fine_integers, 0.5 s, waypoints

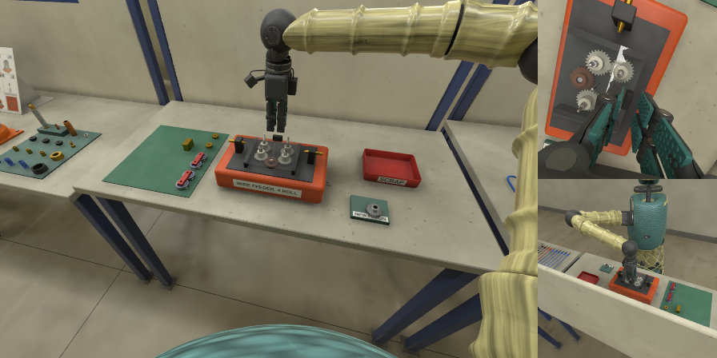R 735 -113 164, 0 1 -100, 95 -31 0, 22. Base. Head -7 44. Camera 131 -12 531, 71 -9 -70, -13 -99 0
73544,-11269,16392,-25348,-18461,-65,2151,0,0,0,-1293,7699

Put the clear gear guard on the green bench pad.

73567,-11681,12655,-25868,-17862,35,2151,12,1,-2,-1285,7696
